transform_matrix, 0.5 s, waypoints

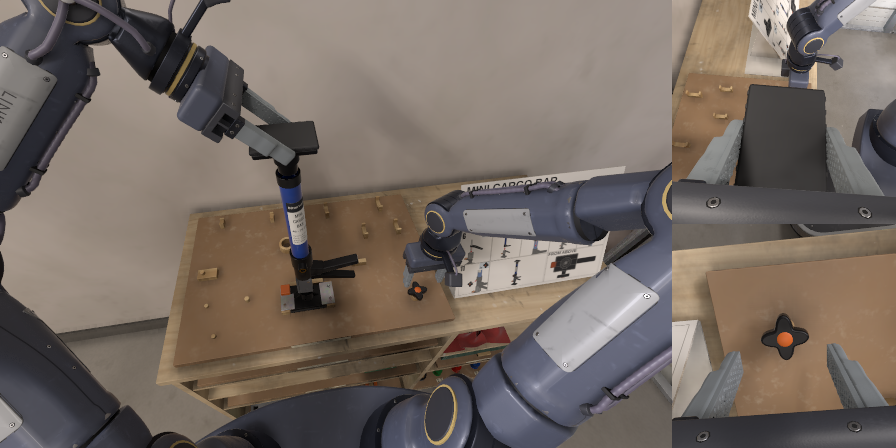R 364 -273 113, 0 0 -100, 1 100 0, 68. L 406 -2 493, -1 -71 -71, -100 1 0, 63. Base. Camera 49 -14 724, 64 -11 -76, -17 -99 0
right matrix: -1.000 0.009 -0.003 0.364 0.009 1.000 -0.001 -0.273 0.003 -0.001 -1.000 0.113; gripper: 0.068
left matrix: -0.005 -1.000 -0.007 0.406 -0.706 0.009 -0.708 -0.002 0.708 0.001 -0.706 0.493; gripper: 0.063
base: 0.000 0.000 0.000

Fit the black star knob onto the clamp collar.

left matrix: -0.005 -1.000 -0.007 0.406 -0.705 0.008 -0.709 -0.001 0.709 0.002 -0.705 0.486; gripper: 0.053
